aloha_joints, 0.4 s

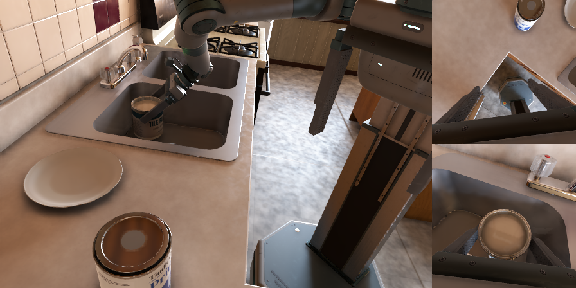R joints 88 12 137 114 162 72 51, 489 -641 855, 61 -37 -70, -51 -86 1, 110. L joints 106 32 -90 107 106 -94 76, 553 116 1188, 0 0 -100, 0 -100 0, 128. Torso joints 791. Camera 900 227 1386, -55 -62 -57, -79 60 10
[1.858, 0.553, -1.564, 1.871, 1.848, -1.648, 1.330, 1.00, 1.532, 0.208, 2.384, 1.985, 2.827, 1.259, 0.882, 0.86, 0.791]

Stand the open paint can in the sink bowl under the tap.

[1.857, 0.553, -1.564, 1.871, 1.848, -1.647, 1.330, 1.00, 1.510, 0.211, 2.395, 1.965, 2.844, 1.258, 0.879, 0.75, 0.791]
